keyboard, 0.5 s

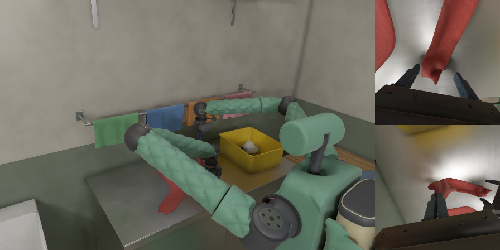R 103 759 1510, 6 100 4, 54 0 -84, 4. L 145 917 1284, 0 100 0, 97 0 25, 84. Base. Camera 948, 1 40 92, 100 -3 0

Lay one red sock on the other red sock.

R> z3 L> a1 f13 w3 z4
